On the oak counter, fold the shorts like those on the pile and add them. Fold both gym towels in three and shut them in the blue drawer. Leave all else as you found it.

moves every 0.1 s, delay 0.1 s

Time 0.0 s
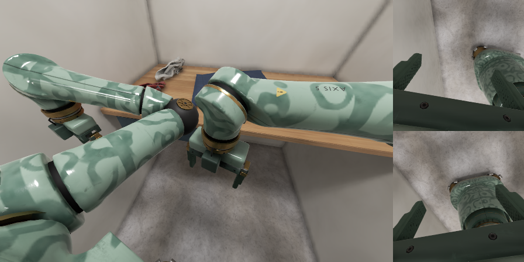C544 R513581296499600500588501452110e581520270 L424581318500600501588500453110e492550318 E528544

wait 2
Re499499499 Le500501497
L500499499
R500499499e499497498 Le500500496
L500500499
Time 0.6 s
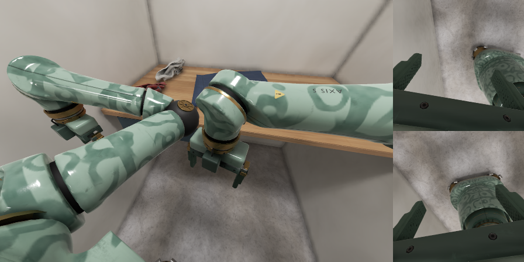C544 R513582297499600500588501452110e581521270 L425582319500600501588500453110e493551318 E528544

hold
hold
hold
hold
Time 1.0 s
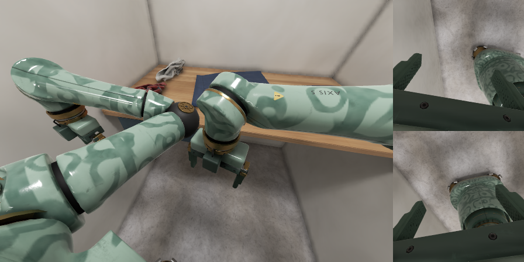C544 R514583297499600500588501452110e581521270 L425582319500600501588500453110e493552317 E528544

R499497499 L499498499
R499495499e499495498 L499495499e499495498
R500494499 L500494500e500494496
R500496499 Le500498497
R500500500
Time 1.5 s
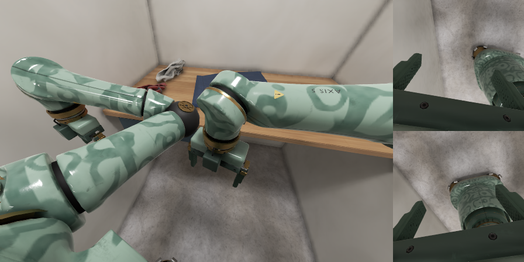C544 R514582297499600500588501452110e581521270 L425582320500600501588500453110e493552317 E528544

L500500500
hold
hold
hold
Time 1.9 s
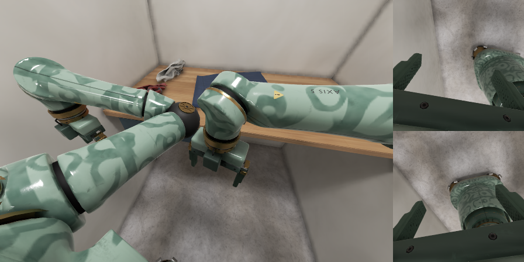C544 R514583298499600500588501452110e581521270 L425582320500600501588500453110e493552317 E528544

R499500499500500501500
R497501497498501504500
R495502494496503508500e509509498
R492504492494505512500e513513497
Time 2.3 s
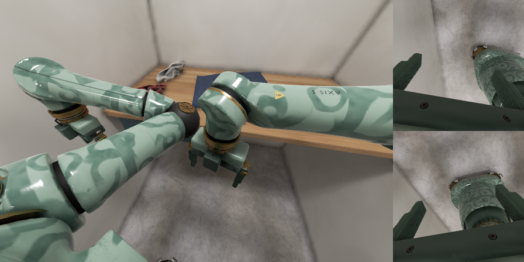C544 R513583297497600499588502452110e582522270 L425582320500600501588500453110e493552317 E528544

R488504490492507516500e516519496
R486504488490510520500e520525494
R484501487488513524500e525530490
R483497487485516527500e528535486
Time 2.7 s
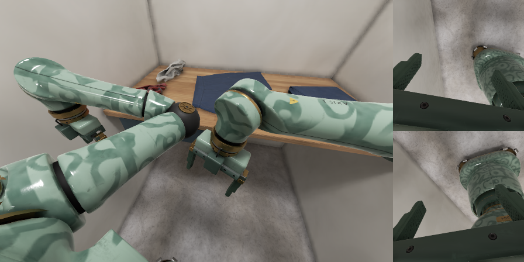C544 R508585293470595488578517440110e591533267 L425583320500600501588500453110e493553317 E528544

R484493489482519530500e529540482
R486488493479523533500e530544476
R491483499476528535500e531548469
R499479505473532536500e530549461
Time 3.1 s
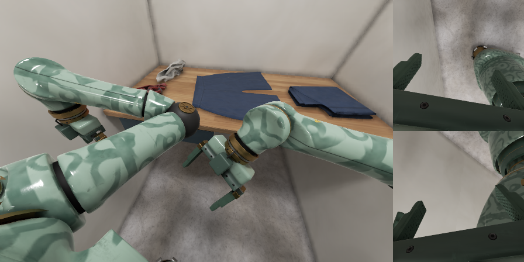C544 R502582289434572481551526418110e600546261 L425583320500600501588500453110e493553317 E528544

R510479514469535537500e528549454
R524483522466539537500e526548446
R539491529462541536500e523544441
R552499534458542535500e518536439
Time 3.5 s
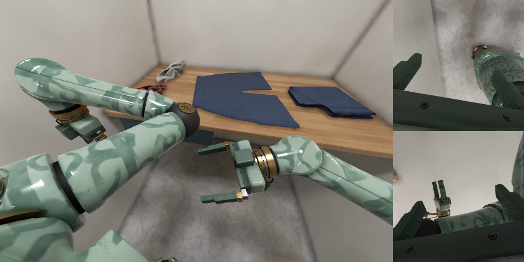C544 R508574296402518510488490401110e614570237 L425583320500600501588500453110e493553317 E528544

R561504539455542536500e512527443
R567506541453542538500
R571510541451540541500
R573517536452538544500
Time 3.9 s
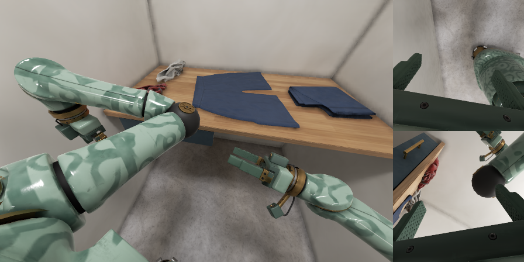C544 R531576311418495557463429440110e618577220 L425583320500600501588500453110e493553317 E528544

R575528527453538546500
R574540514454538546500
R572551500456538546500e500506475
R566559486458539544500e500504475
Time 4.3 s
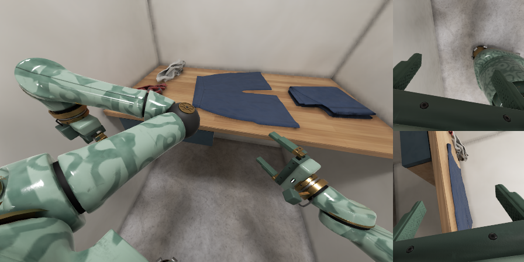C544 R566590322467513593519404520110e619581205 L425583320500600501588500453110e493553317 E528544

R558562472460539541500
R549562460461539538500
R539559450463538534500
R529553443466536529500
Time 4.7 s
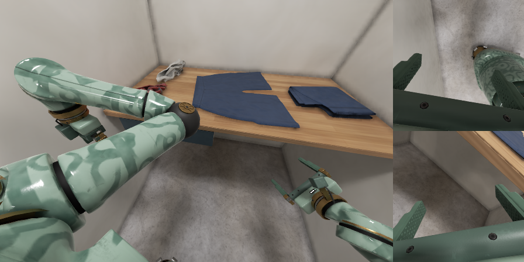C544 R589616308498556583581452534110e619581196 L425583320500600501588500453110e493553317 E528544

R521546440468534525500e499499482
R514536440470532521500e498500485
R508528442472529517500e499500488
R505520446475526514500e499499490
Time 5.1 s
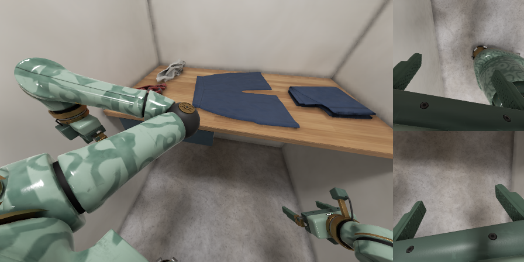C544 R596632286506584553599490505110e619580189 L425583320500600501588500453110e493553317 E528544

R502514451477523511500e499499492
R501509457480521508500e499498494
R500505462483517506500e499499495
R499502468485514505500e500499496
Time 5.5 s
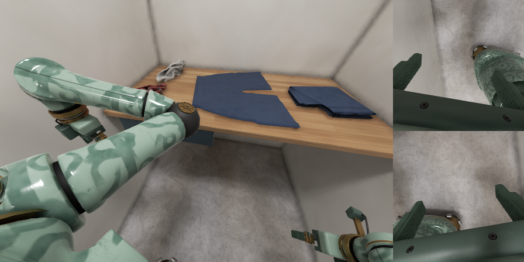C544 R598639265503598521596503472110e618579185 L425583320500600501588500453110e493553317 E528544

R499501474488511503500e500499497
R499500480491508502500e499500498
R499499486493506501500e500500499
R500499492
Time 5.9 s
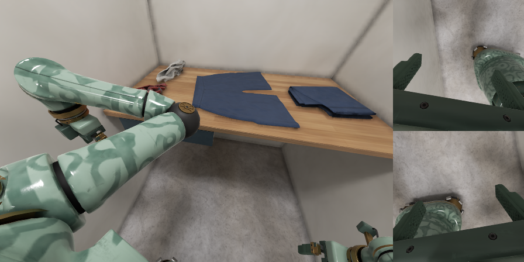C544 R598639253500600503589501455110e618578183 L425583320500600501588500453110e493553317 E528544

hold
hold
hold
B501497504
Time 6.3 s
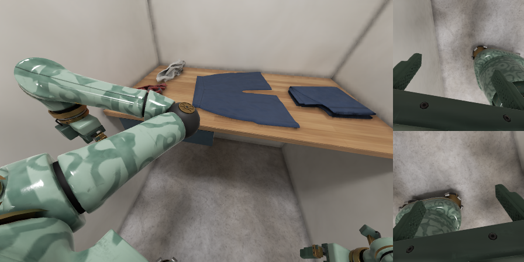C544 R598639252500600500588500453110e618578183 L425583320500600501588500453110e493553317 E528544

B504488516
B508475533
R501500500500501501500 B513463550
B516455561
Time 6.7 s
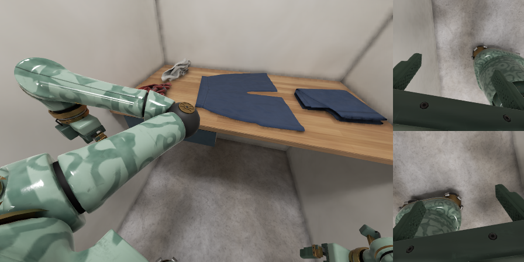C544 R598639252500600500588500453110e619578183 L425583320500600501588500453110e493553318 E528544

R500500500 B517452564
B516455560
B513463549
B508475533
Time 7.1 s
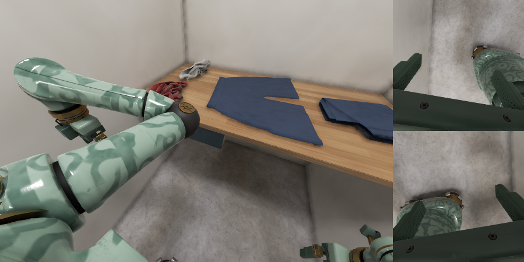C544 R597639252500600500588501453110e618578183 L425583320500600501588500453110e493553318 E528544

B503489515
hold
hold
hold
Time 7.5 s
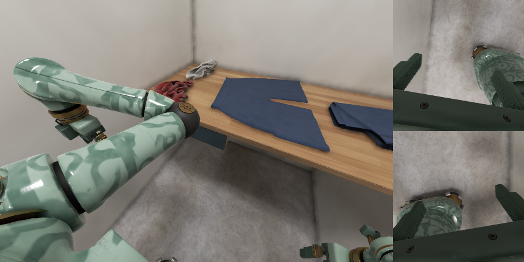C544 R598639252500600500588500453110e619578183 L425583320500600501588500453110e493553317 E528544

hold
hold
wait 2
L498500498499501501500
L495500496497502502500
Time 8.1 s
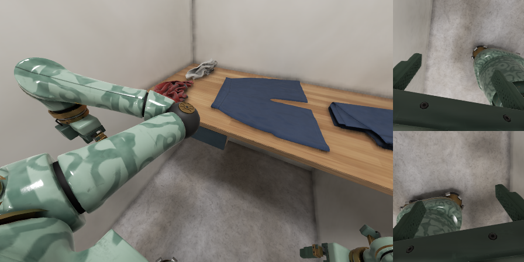C544 R597639252500600500588500453110e618578183 L425583320500600501588500453110e493553317 E528544

L491500493496503504500
L488499490494504506500
L485498487491505507500e493516500
L481497484488507509500e491520500
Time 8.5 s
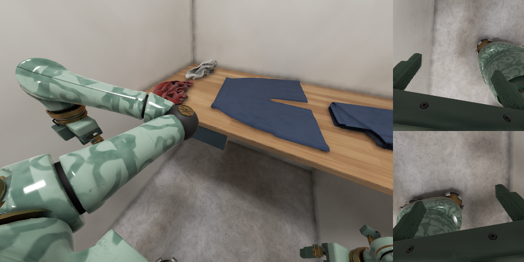C544 R598639252500600500588500453110e618578183 L422583318494600495586502449110e492555317 E528544

L478496482486508510500e490523500
L476492480484509511500e489524499
L474488478481510512500e486527497
L473484476478511513500e484530495
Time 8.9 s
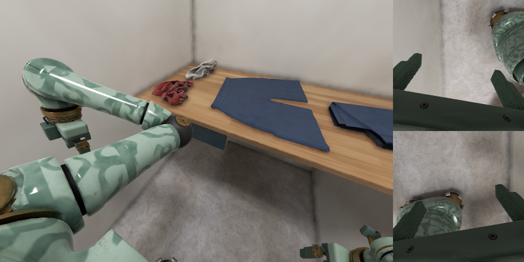C544 R597639252500600500588500453110e618578182 L413581311479595477579503439110e488564317 E528544

L472479476475511514500e482534493
L473473477473511514500e480535491
L474466478469511514500e477536489
L478459481465511514500e474537486
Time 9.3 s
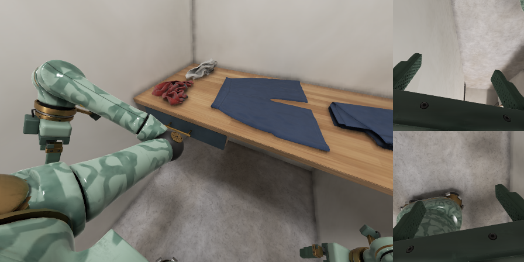C544 R598639252500600500588500453110e618578183 L401571300453572449568491427110e478581314 E528544

L483453485462510515500e472539482
L489448491459508516500e469538478
L497443498456505516500e465537475
L507442507454502516500e462535471
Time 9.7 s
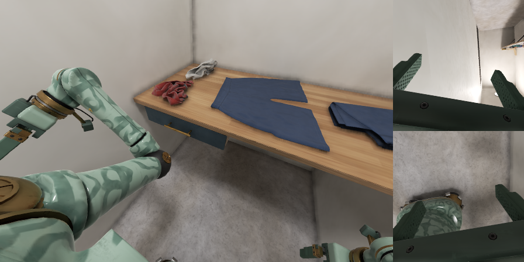C544 R597639252500600500588500453110e618578183 L395553295436531430562468429110e469592308 E528544

L519442517451499518500e459533467
L531447526450495519500e456530463
L543457536449491521500e454526461
L555470545450488524500e452521457
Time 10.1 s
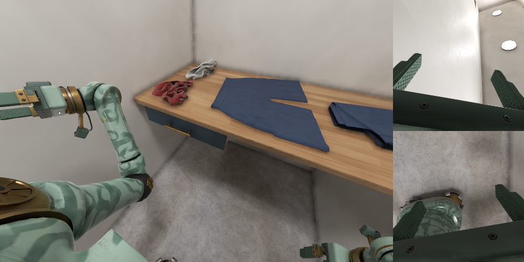C544 R598639252500600500588500453110e618578183 L405528303440456433577445467110e448608291 E528544

L567487551451485528500e450516455
L577507553453482532500e447509454
L585532553456480537500e443501454
L591557547460482543500e437491458
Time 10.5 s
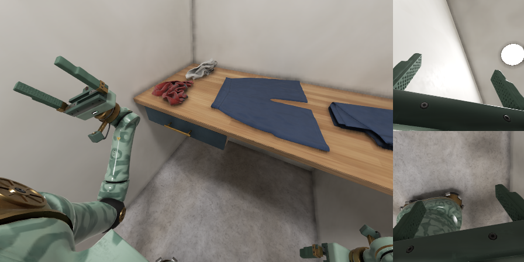C544 R597639252500600500588500453110e618578183 L434526324481405475595476518110e427612273 E528544

L595580537463487550500e430479467
L590589527466493553500e430468483
L573578520471498547500e443465499
L554562517474500539500e458468508
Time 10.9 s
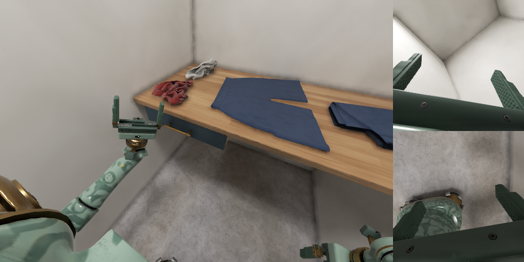C544 R598639252500600500588500453110e619578183 L471558338548416525580553526110e401602265 E528544

L541553515475501533500e470473511
L534551512475502530500e477477512
L528550508474503527500e482480513
L523551504471503525500
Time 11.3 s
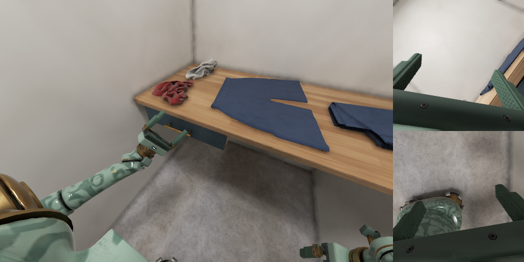C544 R598639252500600500588500453110e619578183 L488581344578459547547588500110e392593270 E528544

L519552500467504521500
L515552496462503517500
L511551492459501514500
L507549488456499512500e499491519
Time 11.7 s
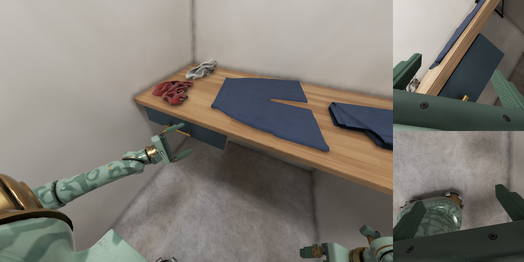C544 R598639252500600500588500453110e619578183 L495603344586507551521586453110e389588276 E528544

L503545485455496510500e500491521
L499540483456492509500e502492521
L495535482458488509500e503493519
L491531481461486510500e503492518
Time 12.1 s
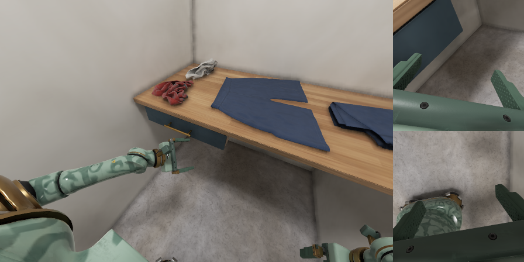C544 R597639252500600500588500453110e619578182 L496621338578548539518543412110e389585283 E528544

L488527482465486511500e504493517
L485524482469485512500e504494515
L482521482472484513500e503494514
L480517482475483514500e503493514
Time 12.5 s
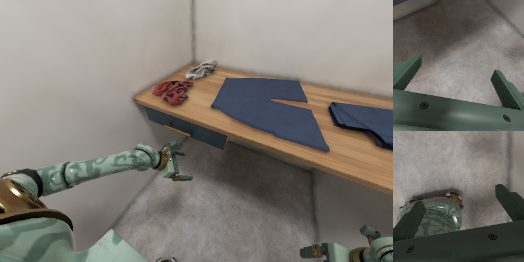C544 R598639252500600500588500453110e618578183 L491633330562575524535502406110e391582289 E528544

L478514483478483515500e503493513
L477511485482484515500e503494511
L477508487485484514500e502495510
L477506489487485514500e502495509
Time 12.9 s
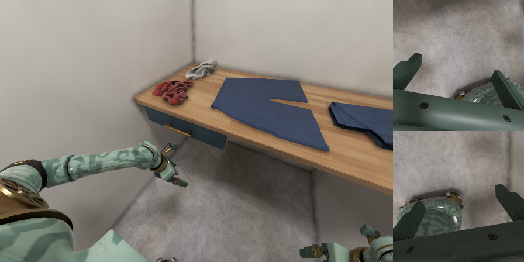C544 R598639252500600500588500453110e619578183 L482638324540591512558485420110e392580294 E528544

L477504490489486514500e502494509
L479502492492487513500
L480501493494488512500
L481500494495490511500
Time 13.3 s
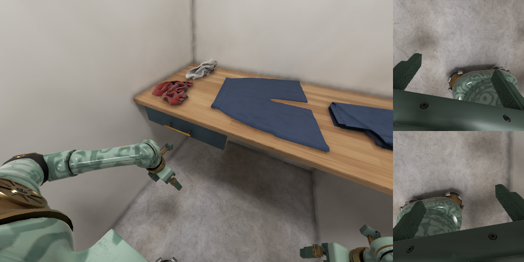C544 R598639252500600500588500453110e619578183 L474640320522597505574486434110e392578297 E528544

L483499496496491510500
L485499497497492508500
L488498498498493507500
L490498498498494506500
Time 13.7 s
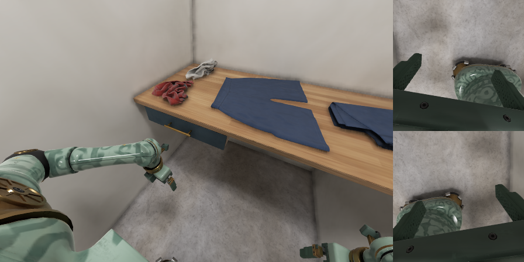C544 R598639252500600500588500453110e618578183 L466640318507600501585495447110e392576299 E528544

L492498498499496505500
L494499499500497504500
L496499499
hold
